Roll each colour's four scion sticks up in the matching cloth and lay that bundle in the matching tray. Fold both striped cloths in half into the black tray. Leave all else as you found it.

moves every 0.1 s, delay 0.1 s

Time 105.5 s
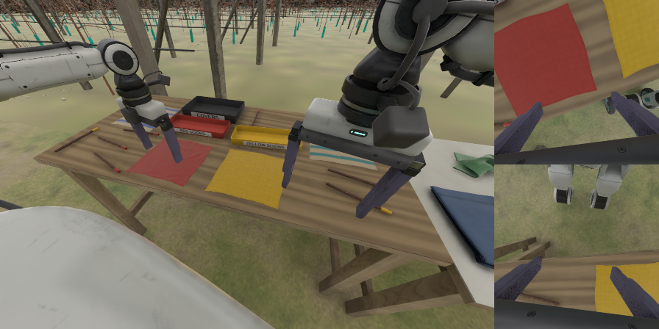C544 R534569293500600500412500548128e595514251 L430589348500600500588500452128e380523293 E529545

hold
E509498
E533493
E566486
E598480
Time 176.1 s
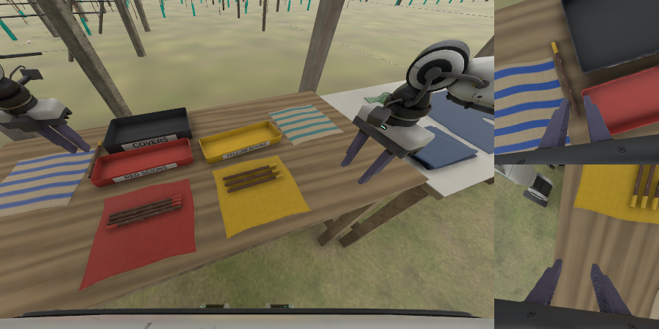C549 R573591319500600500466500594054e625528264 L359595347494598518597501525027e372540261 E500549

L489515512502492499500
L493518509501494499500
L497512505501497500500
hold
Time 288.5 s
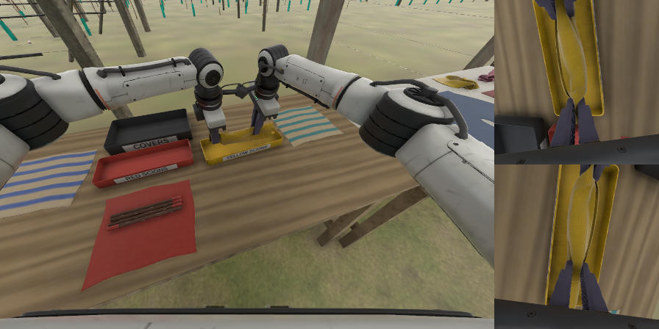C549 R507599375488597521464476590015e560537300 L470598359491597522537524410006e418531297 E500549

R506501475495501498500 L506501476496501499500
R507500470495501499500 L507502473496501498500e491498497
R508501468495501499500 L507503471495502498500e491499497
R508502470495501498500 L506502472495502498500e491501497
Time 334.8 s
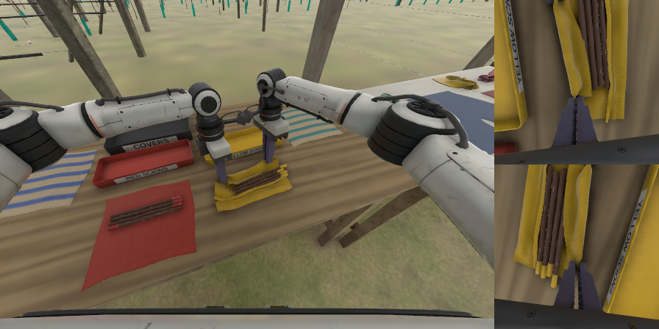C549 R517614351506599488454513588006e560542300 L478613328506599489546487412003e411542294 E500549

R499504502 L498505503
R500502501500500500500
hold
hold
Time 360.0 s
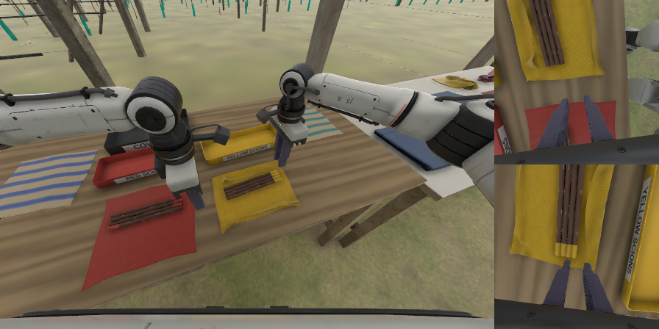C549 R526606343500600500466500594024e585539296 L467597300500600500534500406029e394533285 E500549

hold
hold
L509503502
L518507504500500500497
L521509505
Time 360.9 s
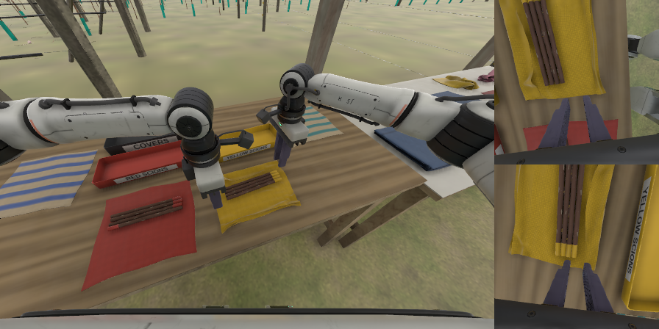C549 R527606343500600500466500594024e585539296 L480604303500600500534500406022e405536292 E500549

L516513503e517502507
Re499496501 L516514503e515503506
L516514502
L514516501
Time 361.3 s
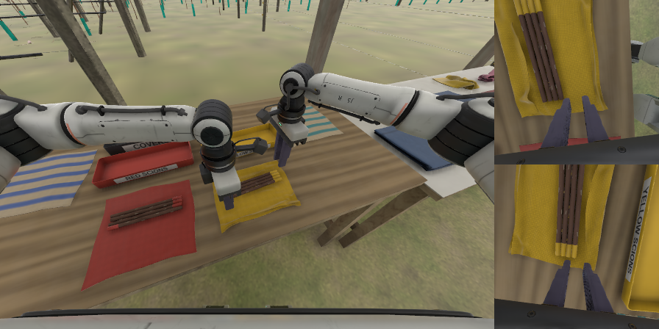C549 R526606343500600500466500594024e585538296 L488611304500600500534500406022e412539295 E500549

L512517502500500500497
L507514502500500500497
L502510502
L499505503
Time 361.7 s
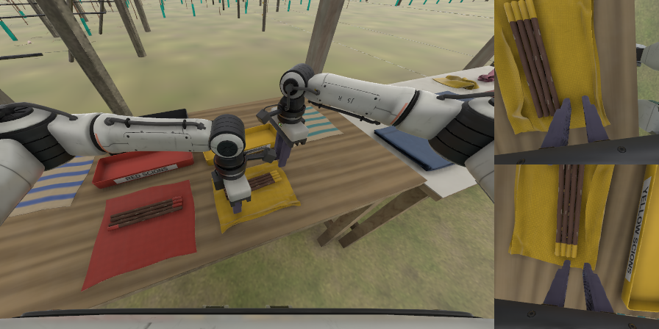C549 R526606343500600500466500594024e585538296 L490616305500600500534500406021e416542296 E500549

L498502505
L498500507
L498499507
L498500507
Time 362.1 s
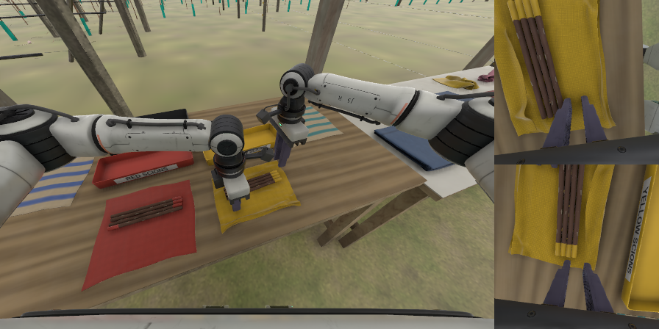C549 R527606343500600500466500594024e585538296 L489616308500600500534500406019e415542296 E500549

L497500507
L497500505
L498498503
L498495500
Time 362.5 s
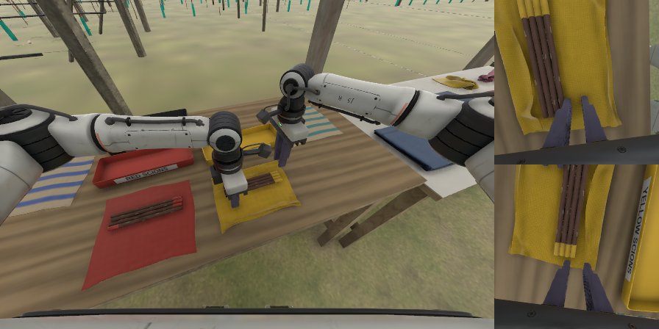C549 R527606343500600500466500594024e585538296 L488616310500600500534500406019e415542296 E500549

L497491498
L497487497
L498485496
L499490498
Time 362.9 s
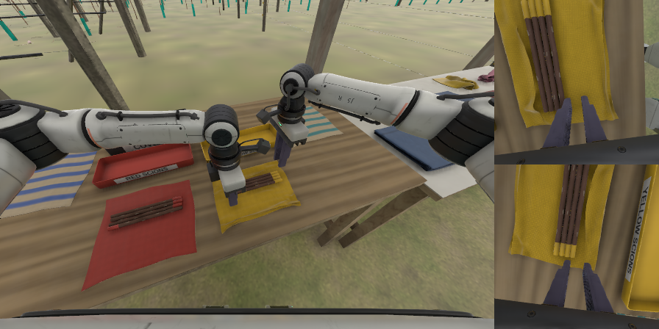C549 R527606343500600500466500594024e585538296 L487611309500600500534500406019e413540295 E500549

hold
hold
R500501504500500500497 L490497511
R500503507500500500495 L480495522
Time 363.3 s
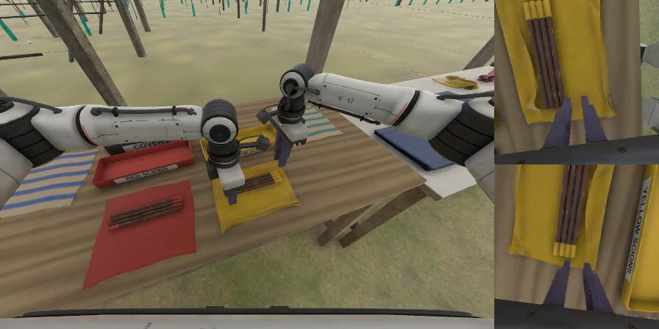C549 R526607343500600500466500594024e585538296 L485609311500600500534500406019e412539295 E500549

R500504507 L478495525
R501505507 L481497523
R501505507 L485499521
R500506506 L488502519
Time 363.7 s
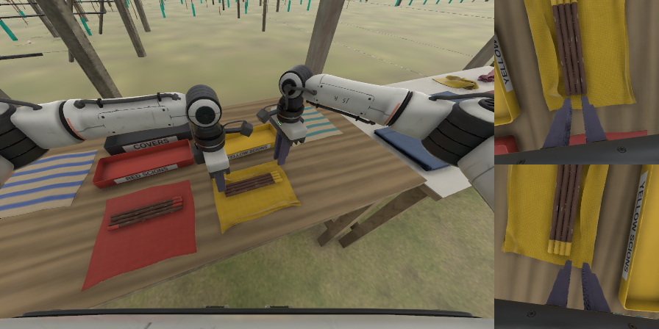C549 R527609346500600500466500594019e583539296 L477608321500600499534499406019e407538293 E500549

R499507506 L491507517e500499500
R500508505 L493510514
L496507508
R500502501
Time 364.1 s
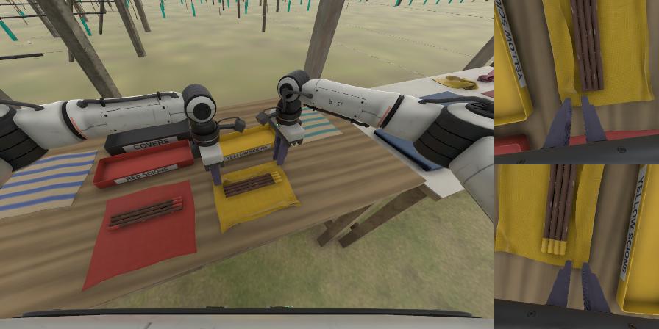C549 R527612348500600500466500594019e581541297 L474612327500600499534499406019e407539293 E500549

hold
hold
R500506501 L499506500
R500511502 L499512501
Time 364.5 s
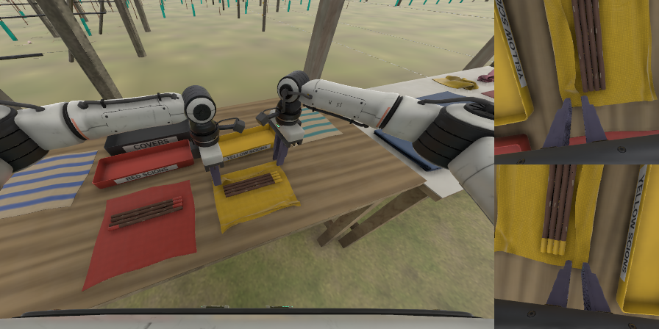C549 R527614349500600500466500594019e581541297 L473613327500600500534500406019e407540293 E500549

R500512502 L499512501
R500509501 L500509500
R500506499 L500506499
R500504499 L500504500
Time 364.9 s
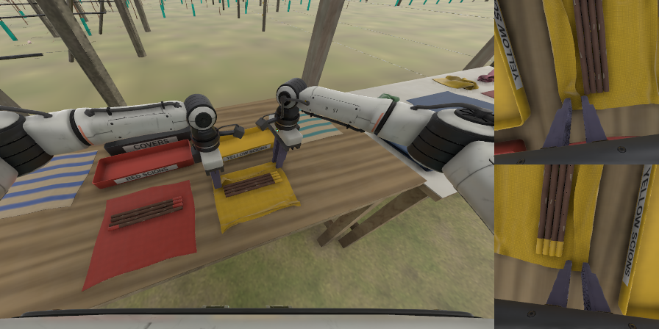C549 R527617349500600500466500594019e580543297 L473617327500600500534500406019e407542293 E500549

R500502500 L500502500
hold
R500501500500500500496 L500501500500500500496
hold
L500500499
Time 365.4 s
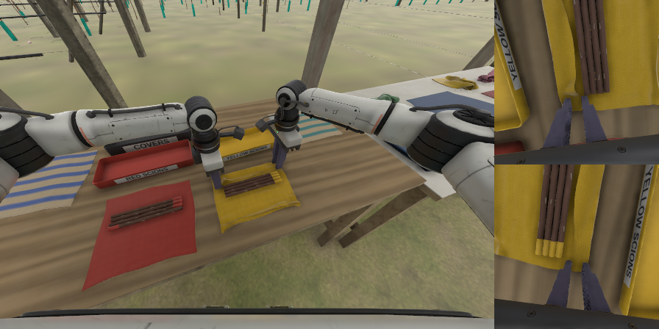C549 R527617349500600500466500594015e580544297 L473617327500600500534500406019e407542293 E500549

hold
hold
hold
R500501500500500500497 L500501500500500500497
